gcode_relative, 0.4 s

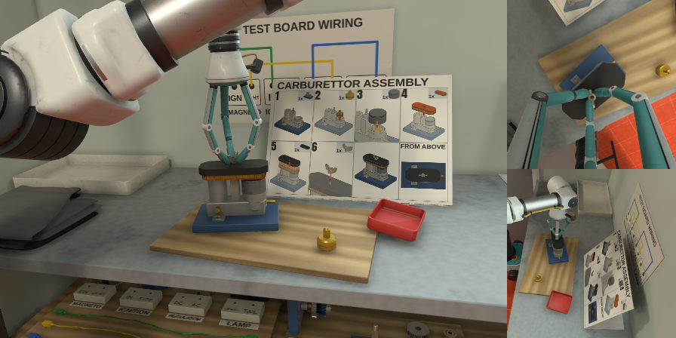R 423 -332 149, 0 0 -100, -90 -43 0, 10, tips 0 -11 198, 10 6 199, -11 3 199. Base. Camera -323 -539 370, 93 21 -31, 20 -98 -6

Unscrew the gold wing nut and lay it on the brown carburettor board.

G91 G1 X-0.9 Y-0.6 Z1.7 A0.1 B0.0 C48.1 S0.0
M100 (index) -2.4 0.7 0.3
M100 (middle) 2.0 -0.6 -0.9
